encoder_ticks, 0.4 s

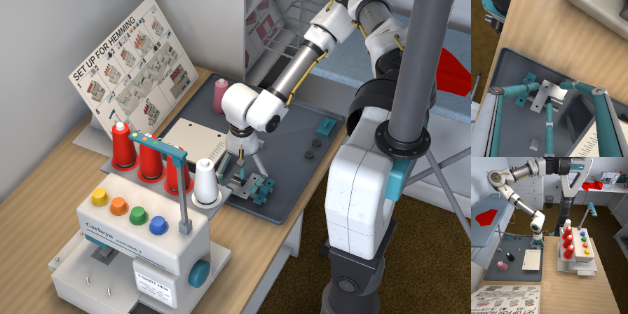R joints 77 61 -122 122 57 -59 77, 399 -280 807, 0 0 -100, 100 -9 0, 50, tips 0 -31 200, 27 16 199, -28 16 200. Torso joints 475. Base. Camera -166 853 2243, 32 -61 -72, -89 -46 0
2922,2745,659,3440,2699,1377,2928,50,0,-31,200,27,16,199,-28,16,200,475,0,0,2048

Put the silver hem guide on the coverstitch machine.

2875,2721,662,3393,2668,1410,2935,51,0,-31,199,27,16,199,-27,16,199,475,0,0,2048
